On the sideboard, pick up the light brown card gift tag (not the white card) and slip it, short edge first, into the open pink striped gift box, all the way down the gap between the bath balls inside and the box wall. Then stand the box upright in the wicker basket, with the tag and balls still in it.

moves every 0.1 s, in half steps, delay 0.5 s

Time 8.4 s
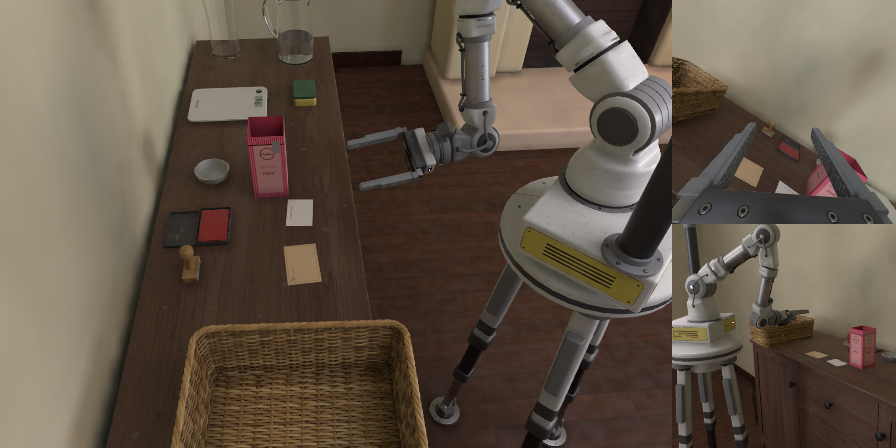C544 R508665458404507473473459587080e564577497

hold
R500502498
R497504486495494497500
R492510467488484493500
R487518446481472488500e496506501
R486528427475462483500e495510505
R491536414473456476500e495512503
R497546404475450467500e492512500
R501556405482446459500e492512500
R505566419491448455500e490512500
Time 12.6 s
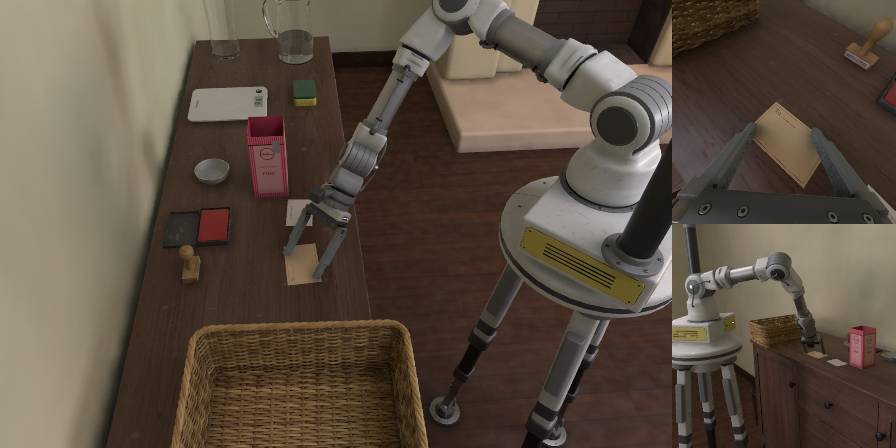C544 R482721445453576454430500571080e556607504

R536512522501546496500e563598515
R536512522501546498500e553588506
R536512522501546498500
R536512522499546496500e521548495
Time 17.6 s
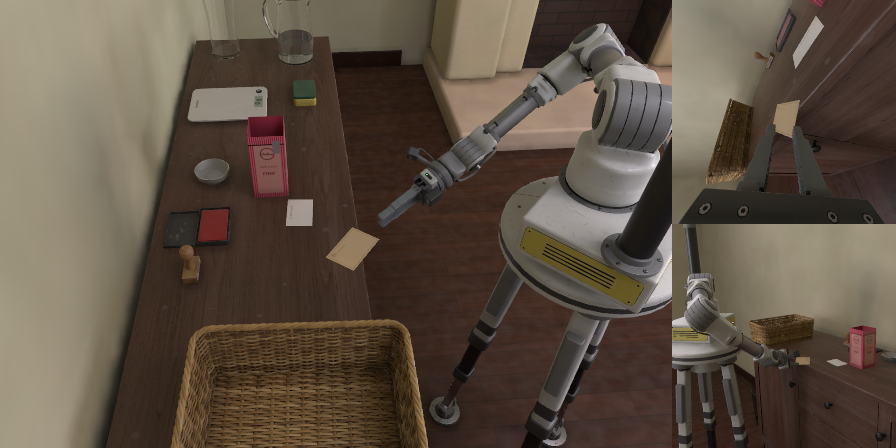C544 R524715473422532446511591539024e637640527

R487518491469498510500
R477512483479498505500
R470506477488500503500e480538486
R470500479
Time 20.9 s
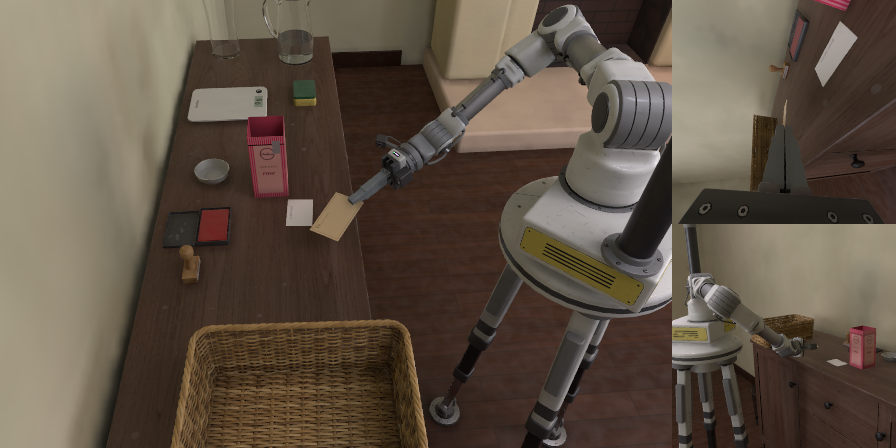C544 R507699473425526439518596519000e618628531

R448416550534488488500
R448416550534488486500
R448418548534490486500
R448426548532490488500
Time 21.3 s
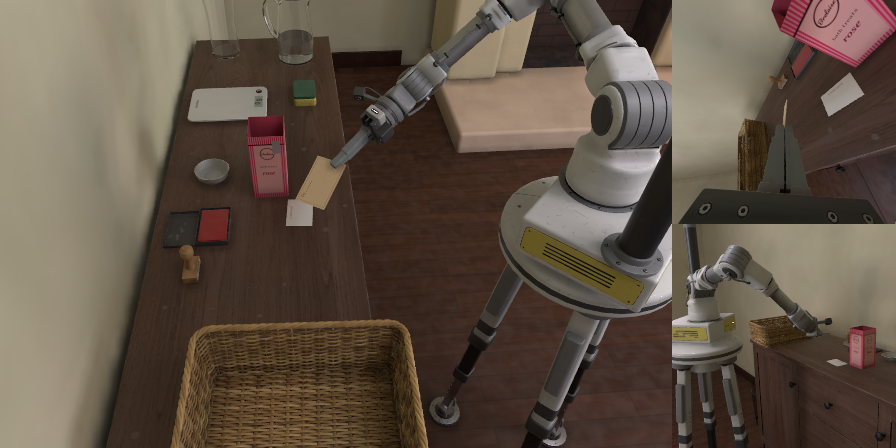C544 R497682484432546442524588542000e604597526

R446434550532490488500e445470443
R443450555532490488500e442492455
R444466557530492489500e438508466
R444484557528492489500e435526477
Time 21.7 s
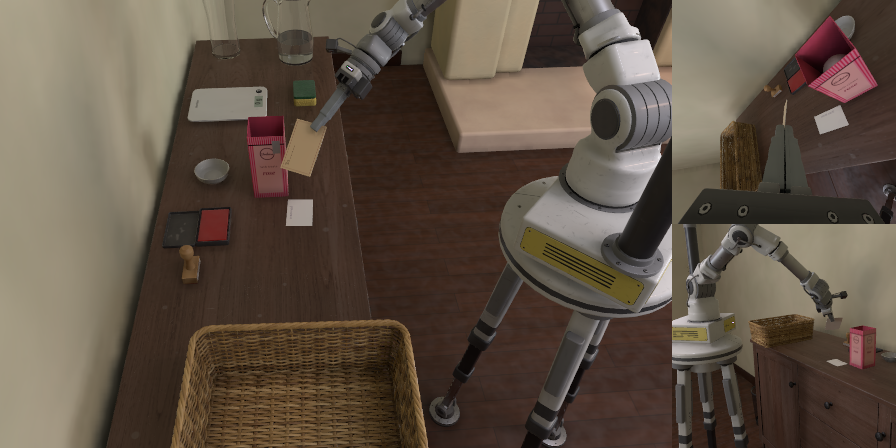C544 R487666494441564450526573563000e590573510

R447494554524494490500e437536485
R459502543518496491500e451536492
R474502529513498495500
R487502514
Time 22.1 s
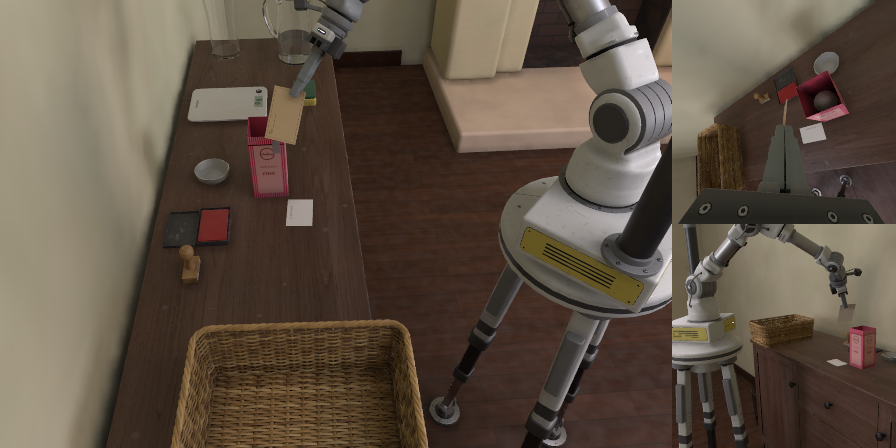C544 R476653503450578462526556579000e579566498

hold
hold
hold
R502512501500502500500
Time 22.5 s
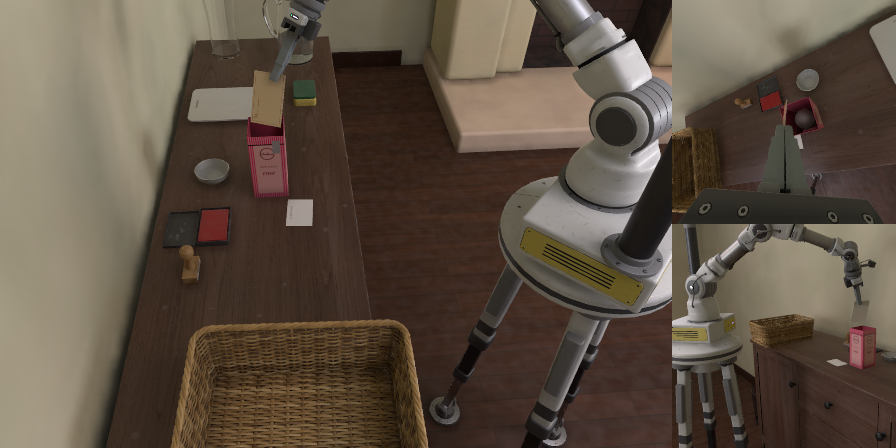C544 R466650513457586473526540588000e567572494

R507526502500504500500
R506540501
R501544498502498501500
R496544491508488500500
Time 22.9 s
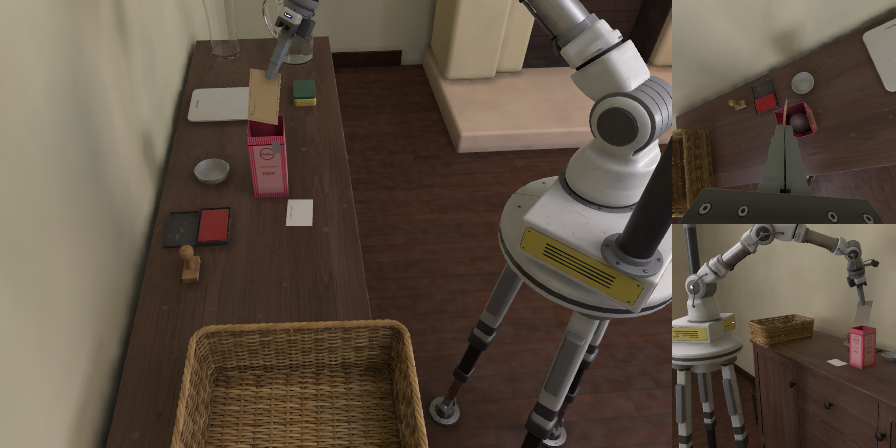C544 R464651515458587476526537589000e565573493

R494540483514478499500
R492536475518470498500
R491536473520466497500
R491536471520466497500
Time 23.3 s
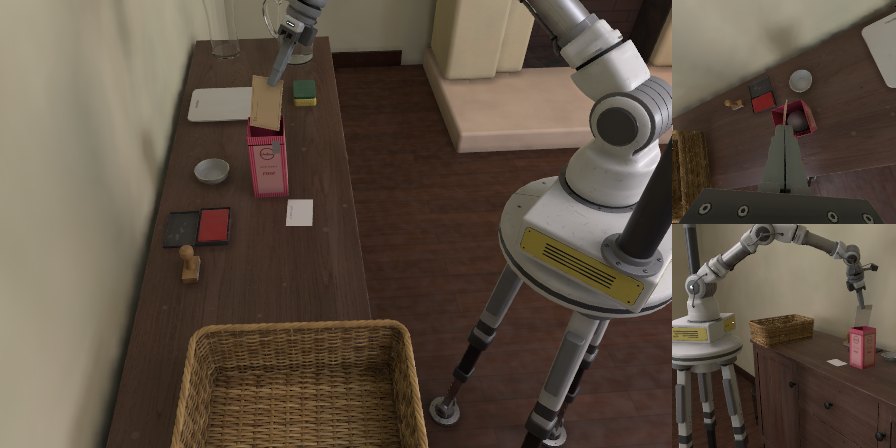C544 R465656515457587476527537589000e565574494

R493536471520468497500
R494542477516474496500
R496548484510482498500
R498554492
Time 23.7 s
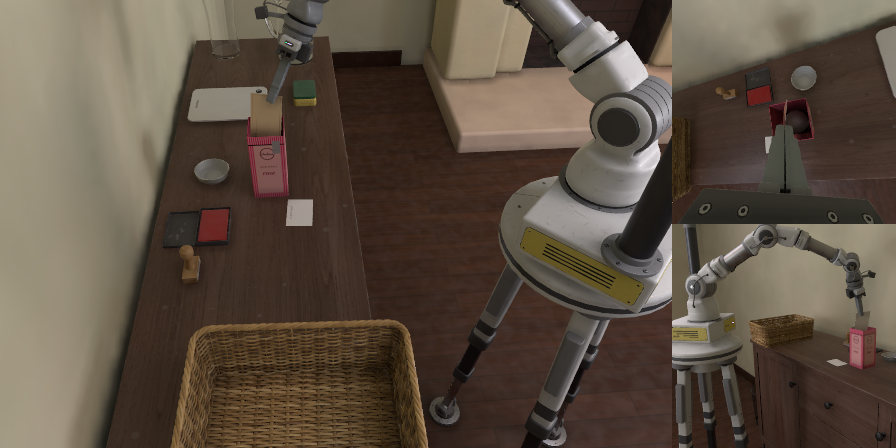C544 R464664511461590478513529595000e562576494

R501554498
R500556500
R500554500
R500542498
